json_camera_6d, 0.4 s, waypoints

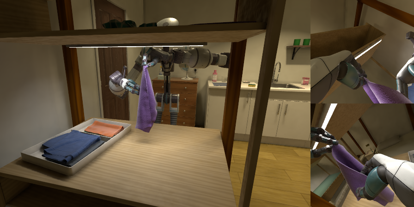R -93 -91 1173, 92 40 -3, -15 26 -96, 44, tips 21 26 153, 30 90 154, 6 91 155. L -63 -241 1073, -58 71 -40, 63 70 34, 0, tips 21 -46 154, 31 -61 154, 6 -59 154. Base. Camera 1383, 0 -96 -27
{"right": {"position": [-0.093, -0.091, 1.173], "rotation": [0.370, -0.881, -0.294, -0.146, 0.257, -0.955], "gripper": 0.044, "thumb": [0.021, 0.026, 0.153], "index": [0.030, 0.090, 0.154], "middle": [0.006, 0.091, 0.155]}, "left": {"position": [-0.063, -0.241, 1.073], "rotation": [-0.521, 0.054, 0.852, 0.628, 0.701, 0.339], "gripper": 0.000, "thumb": [0.021, -0.046, 0.154], "index": [0.031, -0.061, 0.154], "middle": [0.006, -0.059, 0.154]}, "base": [0.000, 0.000, 0.000]}

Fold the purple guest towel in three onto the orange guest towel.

{"right": {"position": [-0.093, -0.091, 1.173], "rotation": [0.370, -0.881, -0.294, -0.146, 0.257, -0.955], "gripper": 0.044, "thumb": [0.021, 0.026, 0.153], "index": [0.030, 0.090, 0.154], "middle": [0.006, 0.091, 0.155]}, "left": {"position": [-0.063, -0.241, 1.073], "rotation": [-0.520, 0.054, 0.852, 0.628, 0.701, 0.339], "gripper": 0.000, "thumb": [0.025, -0.080, 0.139], "index": [0.028, -0.039, 0.144], "middle": [0.007, -0.052, 0.149]}, "base": [0.000, 0.000, 0.000]}
